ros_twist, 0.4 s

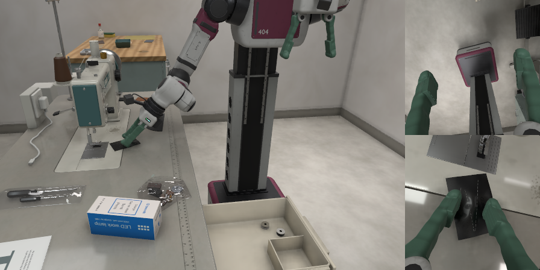R 320 -538 781, 0 -67 -74, -100 0 0, 31. L 521 -77 1072, 0 0 -100, 0 -100 0, 100. Camera 1209 -434 1202, -89 14 -43, 15 99 0

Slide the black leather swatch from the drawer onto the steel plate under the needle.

right_twist: {linear: {x: -0.007, y: 0.012, z: 0.002}, angular: {x: -0.12, y: -0.01, z: 0.00}}
right_gripper: {position: 0.022}
left_twist: {linear: {x: 0.000, y: 0.000, z: 0.000}, angular: {x: 0.00, y: 0.00, z: 0.00}}
left_gripper: {position: 0.100}
